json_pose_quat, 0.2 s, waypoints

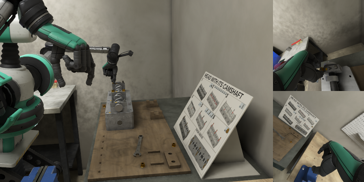R 348 -346 1216, 0 0 -100, 100 1 0, 30, tips 15 16 125, 15 78 126, 6 44 74, -10 40 66, -22 39 59. L 398 567 1012, -2 5 -100, 33 -94 -5, 9, tips 15 -29 124, 16 -63 125, 7 -43 67, -10 -41 61, -22 -40 54. Base. Camera 461 -945 1341, 5 97 -26, 100 -6 -5
{"right": {"position": [0.348, -0.346, 1.216], "rotation": [0.002, 0.704, 0.710, -0.001], "gripper": 0.030, "thumb": [0.015, 0.016, 0.125], "index": [0.015, 0.078, 0.126], "middle": [0.006, 0.044, 0.074], "ring": [-0.010, 0.040, 0.066], "little": [-0.022, 0.039, 0.059]}, "left": {"position": [0.398, 0.567, 1.012], "rotation": [0.025, -0.986, -0.167, 0.004], "gripper": 0.009, "thumb": [0.015, -0.029, 0.124], "index": [0.016, -0.063, 0.125], "middle": [0.007, -0.043, 0.067], "ring": [-0.010, -0.041, 0.061], "little": [-0.022, -0.040, 0.054]}, "base": [0.000, 0.000, 0.000]}

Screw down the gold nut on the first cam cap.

{"right": {"position": [0.348, -0.347, 1.215], "rotation": [0.001, 0.704, 0.710, -0.001], "little": [-0.021, 0.039, 0.060]}, "left": {"position": [0.398, 0.565, 1.012], "rotation": [0.026, -0.948, -0.317, 0.009], "gripper": 0.007, "thumb": [0.015, -0.031, 0.124], "index": [0.016, -0.062, 0.125], "middle": [0.007, -0.043, 0.068], "ring": [-0.010, -0.040, 0.063], "little": [-0.022, -0.040, 0.056]}}
